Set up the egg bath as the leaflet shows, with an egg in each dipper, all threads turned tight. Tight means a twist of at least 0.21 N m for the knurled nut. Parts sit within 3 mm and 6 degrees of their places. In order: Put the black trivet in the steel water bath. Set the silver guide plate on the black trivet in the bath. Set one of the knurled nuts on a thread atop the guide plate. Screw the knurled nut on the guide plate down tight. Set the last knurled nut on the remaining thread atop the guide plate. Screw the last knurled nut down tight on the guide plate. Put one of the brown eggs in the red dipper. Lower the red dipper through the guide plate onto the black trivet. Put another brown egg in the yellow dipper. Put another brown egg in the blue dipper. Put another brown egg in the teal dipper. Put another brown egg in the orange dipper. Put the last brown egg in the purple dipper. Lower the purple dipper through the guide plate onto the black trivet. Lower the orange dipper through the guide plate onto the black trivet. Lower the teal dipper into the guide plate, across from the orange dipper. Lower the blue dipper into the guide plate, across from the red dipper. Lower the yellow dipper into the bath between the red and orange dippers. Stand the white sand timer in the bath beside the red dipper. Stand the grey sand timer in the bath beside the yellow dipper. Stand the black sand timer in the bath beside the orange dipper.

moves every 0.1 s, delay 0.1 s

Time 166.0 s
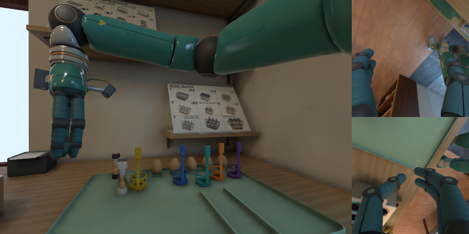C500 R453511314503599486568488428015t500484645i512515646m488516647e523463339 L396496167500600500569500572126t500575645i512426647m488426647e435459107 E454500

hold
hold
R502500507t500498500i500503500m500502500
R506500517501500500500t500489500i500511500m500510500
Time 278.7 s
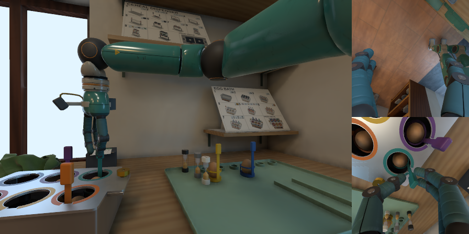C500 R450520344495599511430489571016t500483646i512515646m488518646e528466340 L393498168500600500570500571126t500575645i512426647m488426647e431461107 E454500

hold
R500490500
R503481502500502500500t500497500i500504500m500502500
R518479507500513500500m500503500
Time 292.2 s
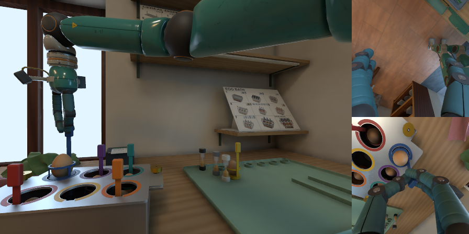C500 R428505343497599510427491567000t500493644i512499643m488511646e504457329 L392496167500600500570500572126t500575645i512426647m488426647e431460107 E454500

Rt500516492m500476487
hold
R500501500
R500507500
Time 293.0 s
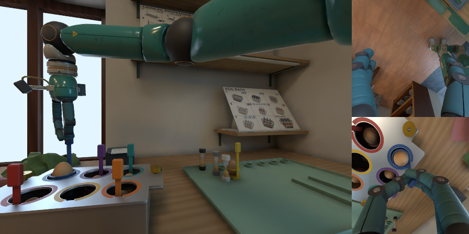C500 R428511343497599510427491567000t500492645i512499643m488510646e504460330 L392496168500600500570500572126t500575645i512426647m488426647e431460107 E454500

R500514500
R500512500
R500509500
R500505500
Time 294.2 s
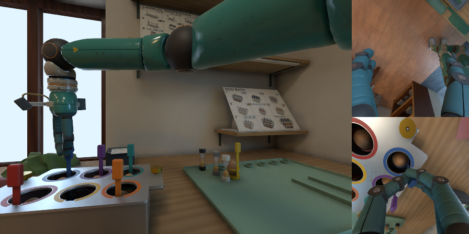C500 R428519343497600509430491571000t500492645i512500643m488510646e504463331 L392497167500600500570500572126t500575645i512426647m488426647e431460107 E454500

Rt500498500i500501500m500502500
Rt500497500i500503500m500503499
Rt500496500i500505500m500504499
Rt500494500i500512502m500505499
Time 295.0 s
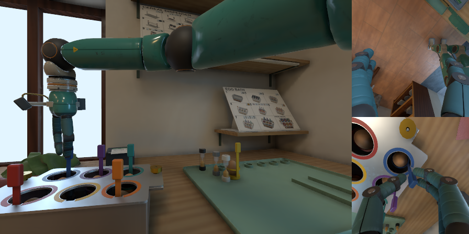C500 R428519343497600509430491571015t500484645i512513645m488518646e504463331 L392497167500600500570500572126t500575645i512426647m488426647e431460107 E454500

Ri500501501m500497501
Ri500501501m500498500
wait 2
R500491500
R502482500500501500500
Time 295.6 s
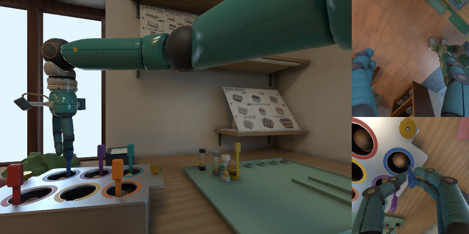C500 R428519343497600509430491571015t500484645i512515647m488516647e504463331 L392497167500600500570500572126t500575645i512426647m488426647e431460107 E454500

R511473503500503500500
R524471507500506501500t500496500i500504500m500503500
R542480512500511502500
R556494516499515502500i500503500
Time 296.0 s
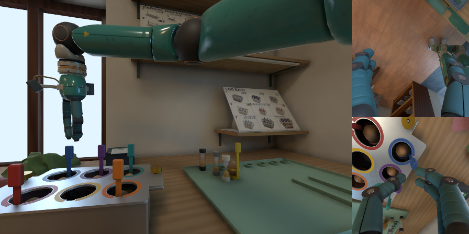C500 R435508345496599510435490575018t500482645i512517647m488517647e509458333 L392497167500600500570500572126t500575645i512426647m488426647e431460107 E454500

R562502518499516502500
R562503518499516502500
R563504517499516502500
R562504516499516502500e562496502
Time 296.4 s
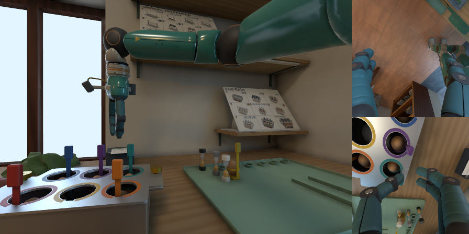C500 R461508353495599510455489588022t500480645i512519647m488519647e535456341 L392497167500600500570500572126t500575645i512426647m488426647e431460107 E454500

R562503517500516502500e561493496
R562503517500516502500
R562503517500516502500
R562503517500516502500
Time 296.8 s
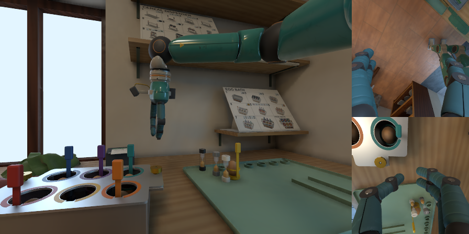C500 R488510360493599512477487597022t500480645i512519647m488519647e562455340 L392497167500600500570500572126t500575645i512426647m488426647e431460107 E454500

R562503517501516502500
R562503517501516502500
R562503517501516502500
R562503517501516502500
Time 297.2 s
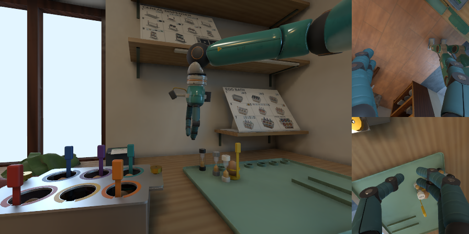C500 R515511368493599515502486599022t500480645i512519647m488519647e585453331 L392497167500600500570500572126t500575645i512426647m488426647e431460107 E454500

R562503517501516502500
R561503517501515502500
R556502515502514501500e525498475
R549502513502513501500
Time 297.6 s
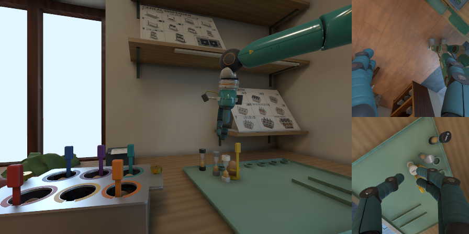C500 R541513376493598518525485596022t500480645i512519647m488519647e600450319 L392497167500600500570500572126t500575645i512426647m488426647e431460107 E454500

R535501510501509501500
R524502506500506500500
R511501503
R503500501
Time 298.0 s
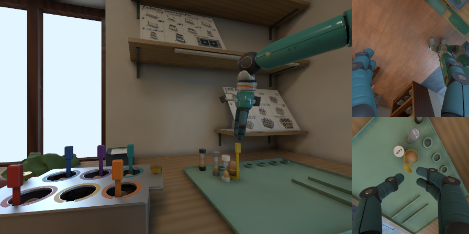C500 R555513379494598520537484592022t500480645i512519647m488519647e607450312 L392497167500600500570500572126t500575645i512426647m488426647e431460107 E454500

hold
hold
R499506500
R499513499
R498518499
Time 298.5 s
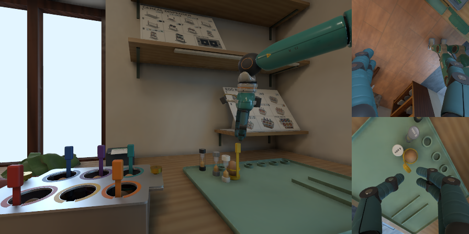C500 R555515380495598520537484592022t500480645i512519647m488519647e607450312 L392497167500600500570500572126t500575645i512426647m488426647e431460107 E454500

R498519499t500503501i500495500m500495500
R499517499t500504500
R500513500t500505500i500494500m500494500
R500508500t500505500i500494500m500494500
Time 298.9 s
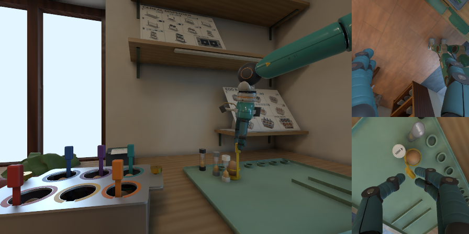C500 R554522379495598520537484592016t500483646i512515647m488515647e606450313 L392497167500600500570500572126t500575645i512426647m488426647e431460107 E454500

Rt500505500i500494500m500494500
Rt500505500i500494500m500494500
Rt500505500i500494500m500494500
Rt500501499i500498499m500499499
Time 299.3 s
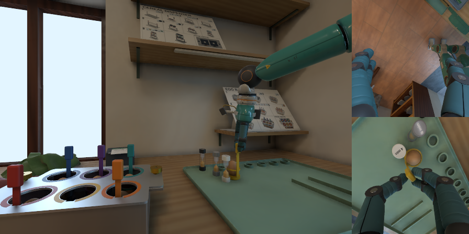C500 R554524379495598520537484592005t500487646i512510648m488509647e606450313 L392497167500600500570500572126t500575645i512426647m488426647e431460107 E454500

Rt500509496i500492496m500494497
Rt500517491i500485492m500489494
Rt500522488i500481490m500485492
Ri500480490
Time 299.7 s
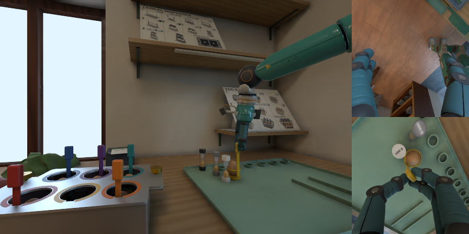C500 R554524379495598520537484592000t500491644i512510647m488501644e606450313 L392497167500600500570500572126t500575645i512426647m488426647e431460107 E454500

Rt500518490i500479490
R500498500
R500490500
R500479501
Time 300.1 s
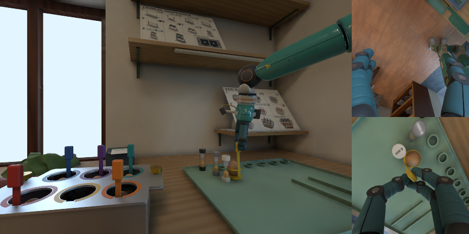C500 R554523379495598520537484592000t500492644i512510647m488498642e606450313 L392497167500600500570500572126t500575645i512426647m488426647e431460107 E454500

R500465501
R498452499
R492442494e501501499
R483441489e496502505
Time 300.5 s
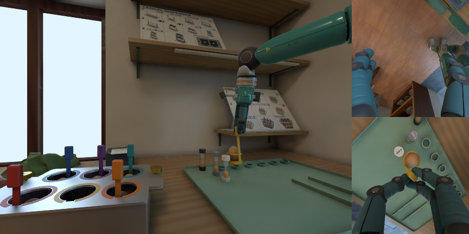C500 R554506379494598520537484592000t500492644i512510647m488498642e607449312 L392497167500600500570500572126t500575645i512426647m488426647e431460107 E454500

R467453479500501500500t500517491i500478489e491501511
R453470470500502500500e486500516
R446486464500503500500e482500519
R444499462500503500500
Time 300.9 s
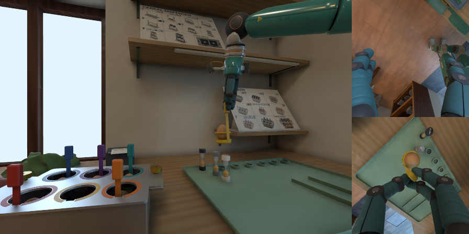C500 R538489368495598520538483591000t500492644i512510647m488498642e603449316 L392497167500600500569500572126t500575645i512426647m488426647e431460107 E454500

R443504461500503501500
R443505462500503501500
R443505461
R443505461499502501500e451500528
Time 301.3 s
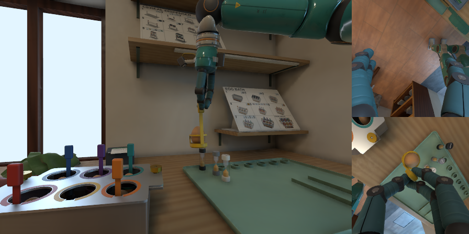C500 R514490352495598521542483589000t500492644i512510647m488498642e591449326 L392496167500600500570500572126t500575645i512426647m488426647e431460107 E454500

R443504461499503501500e445497525
R443504461500503501500
R444505461500503501500
R444505462500503500500
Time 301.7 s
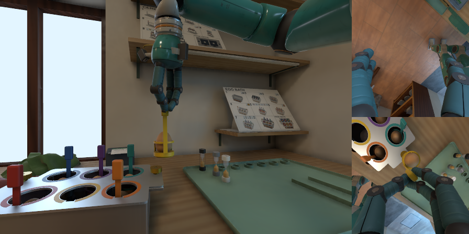C500 R490492335496598521545483587000t500492644i512510647m488498642e568450337 L392497167500600500570500572126t500575645i512426647m488426647e431460107 E454500

R444504462500503501500t500517492i500477488e431498504
R444504461500502501500e432497497
R449504464500502501500e438498492
R456505469500502501500e447500489
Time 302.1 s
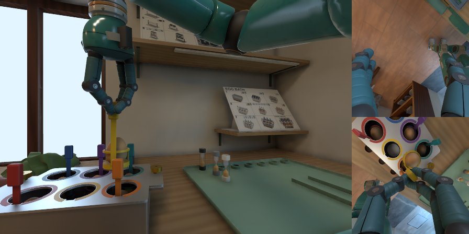C500 R466494318497598521549483586000t500492644i512510647m488498642e538449340 L392496167500600500570500572126t500575645i512426647m488426647e431460107 E454500

R470510480e467502492
R485514489
R495510497
hold
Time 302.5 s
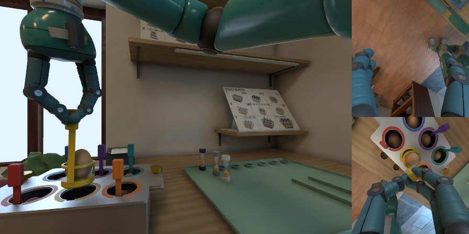C500 R455498310497598521550483585000t500492644i512510647m488498642e522450336 L392497168500600500570500572126t500575645i512426647m488426647e431460107 E454500

hold
hold
R500503499503500500500
R500507498505500500500
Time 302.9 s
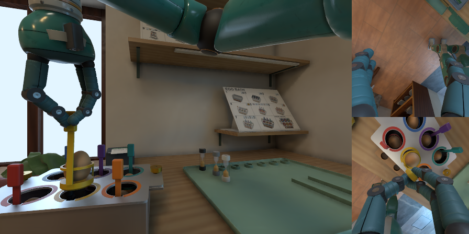C500 R455499311496598521550483585000t500492644i512510647m488498642e521450336 L392496167500600500570500572126t500575645i512426647m488426647e431460107 E454500

R500510498504500500500
R500510500i500476487m500492496
R501507500
R501503500
